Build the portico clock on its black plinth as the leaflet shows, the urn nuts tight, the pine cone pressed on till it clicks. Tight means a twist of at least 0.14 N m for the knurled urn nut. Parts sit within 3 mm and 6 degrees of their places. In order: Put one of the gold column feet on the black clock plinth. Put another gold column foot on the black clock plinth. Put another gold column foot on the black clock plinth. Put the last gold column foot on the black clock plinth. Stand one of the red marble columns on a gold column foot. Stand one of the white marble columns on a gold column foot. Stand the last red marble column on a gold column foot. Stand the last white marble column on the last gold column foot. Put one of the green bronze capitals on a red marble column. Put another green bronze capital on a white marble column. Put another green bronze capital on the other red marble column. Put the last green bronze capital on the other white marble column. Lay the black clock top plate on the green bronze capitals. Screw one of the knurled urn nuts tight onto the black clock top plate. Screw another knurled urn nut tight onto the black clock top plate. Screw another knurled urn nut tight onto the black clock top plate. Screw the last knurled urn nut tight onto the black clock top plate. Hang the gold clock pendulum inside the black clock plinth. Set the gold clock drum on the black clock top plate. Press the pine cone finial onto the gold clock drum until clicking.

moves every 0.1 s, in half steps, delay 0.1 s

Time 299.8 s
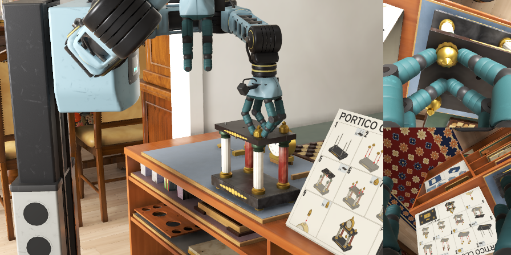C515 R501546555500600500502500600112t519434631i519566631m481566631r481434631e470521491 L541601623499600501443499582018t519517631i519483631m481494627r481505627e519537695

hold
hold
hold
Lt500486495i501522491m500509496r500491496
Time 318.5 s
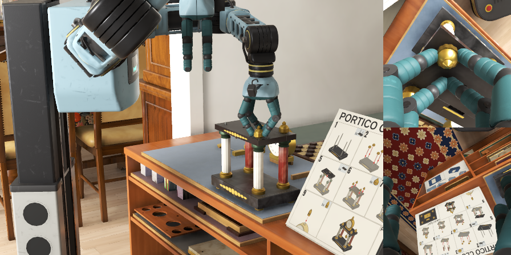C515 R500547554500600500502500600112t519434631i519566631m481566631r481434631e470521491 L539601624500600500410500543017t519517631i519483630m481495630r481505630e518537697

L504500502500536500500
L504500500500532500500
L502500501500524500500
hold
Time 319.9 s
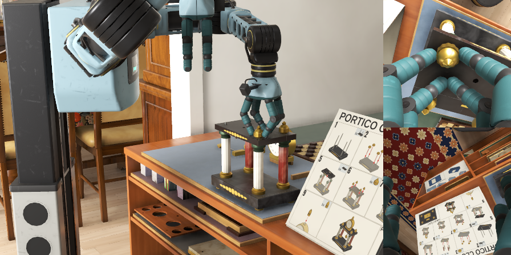C515 R501547555500600500502500600112t519434631i519566631m481566631r481434631e470521491 L541601624500600500423499564024t520520631i519480631m481493630r481508630e519537696

Lt499512500i500490501m500482501
Lt499505500i500496500r500514500
Lt499498500i500501500r500507500
hold
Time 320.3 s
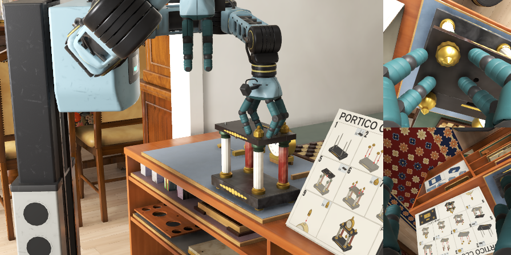C515 R501547555500600500502500600112t519434631i519566631m481566631r481434631e470521491 L541601624500600500423499564043t519530631i519472631m481476631r481524631e519537696

L497494501m500498500
L497472501500498500500
L498444504501496498500
L500420516501486498500e491460516
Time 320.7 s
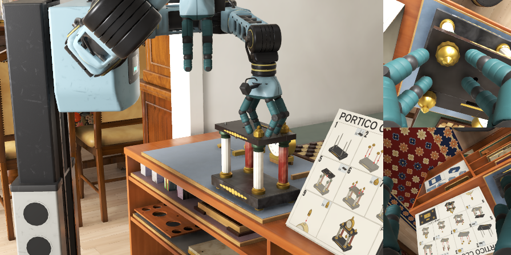C515 R501547555500600500502500600112t519434631i519566631m481566631r481434631e470521491 L541598624500600500423499563037t518527631i519473631m481474631r481526631e518535697

L503408531500476500500e486456526
L510412558500466500500e477460542
L516426579500458500500e469472558
L517448600500454500500e460484569
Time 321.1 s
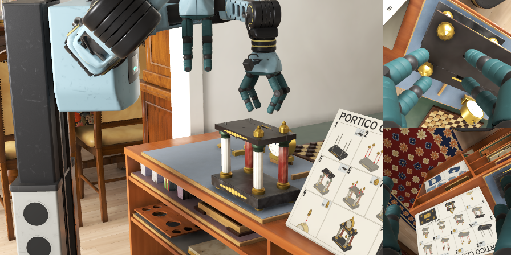C515 R500547554500600500502500600112t519434631i519566631m481566631r481434631e470521491 L542583630500600500414500551037t518526631i519473631m481473631r481526631e515528703

L514470612500450500500e453494575
L510492617501446503500e448502576
L504510618501444503500
L499526615502442501500
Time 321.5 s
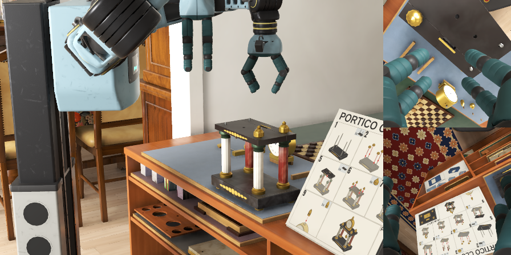C515 R500546555500600500502500600112t519434631i519566631m481566631r481434631e470521491 L545578649500600500402500522037t518526631i519473631m481473631r481526631e505528717

L495538611502442501500
L490552603502442501500
L489562596502440501500
L485572587503440499500
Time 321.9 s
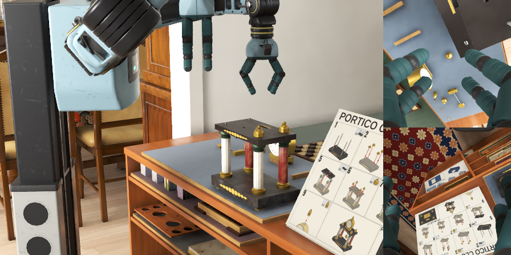C515 R500546555500600500502500600112t519434631i519566631m481566631r481434631e470521491 L544586668499600500401499486037t518526631i519473631m481473631r481526631e494533728

L482578579501440498500
L480586571500442500500
L480592562500444500500
L480598553502446501500
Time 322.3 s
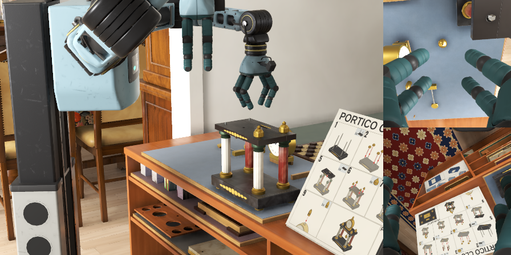C515 R500546555500600500502500600112t519434631i519566631m481566631r481434631e470521491 L541600682499600499412499452037t518526631i519473631m481473631r481526631e484538734

L482602542503448499500
L485604533501452498500
L485604524501458498500
L487594516501464498500e506516497
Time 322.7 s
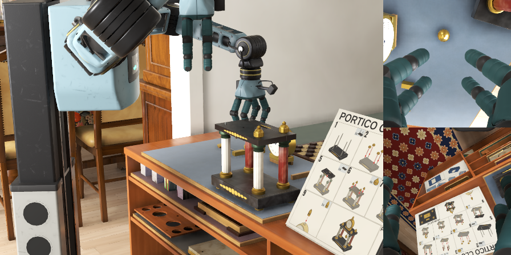C515 R501546555500600500502500600112t519434631i519566631m481566631r481434631e470521491 L539619690499600500432499427037t518526631i519473631m481473631r481526631e482543736

L491584509501472498500
L494570503499478497500
L496556500498486499500
L497534501498492499500
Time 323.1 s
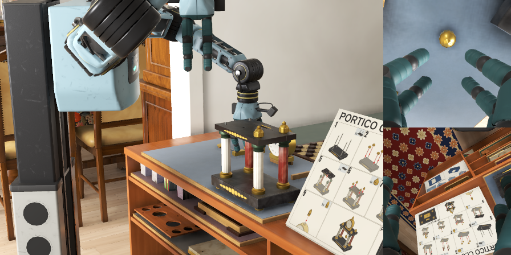C515 R501546555500600500502500600112t519434631i519566631m481566631r481434631e470521491 L537634691499600500446500416037t518526631i519473631m481473631r481526631e484546734

hold
hold
hold
hold
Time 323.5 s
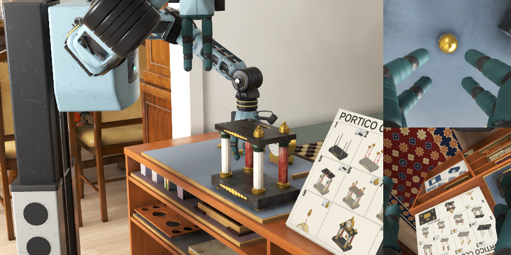C515 R500546555500600500502500600112t519434631i519566631m481566631r481434631e470521491 L537637692500600500448499415037t518526631i519473631m481473631r481526631e484546734

hold
L499498497
hold
L497498496
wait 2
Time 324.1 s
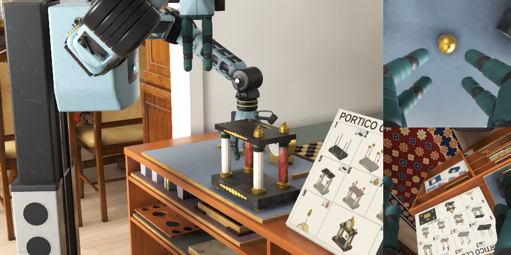C515 R500546555500600500502500600112t519434631i519566631m481566631r481434631e470521491 L537637691500600500447499415037t518526631i519473631m481473631r481526631e484546734

hold
L499514502500506500500
L499530502500512500500
L499538502500512500500
L497536501
